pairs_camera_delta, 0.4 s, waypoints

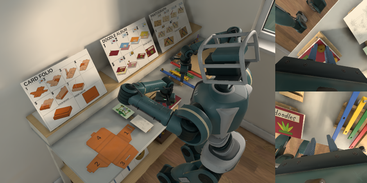R 293 -90 1569, -1 72 69, 20 -68 71, 38. L 162 106 1461, 0 73 69, -99 -10 11, 25. Base. Camera 1156, 1 -72 -69

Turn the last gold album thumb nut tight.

R: position x=+0 y=+0 z=+0 | L: position x=+0 y=+1 z=+1 rotation rx=-0.1 ry=+20.1 rz=+19.3 grip=-25
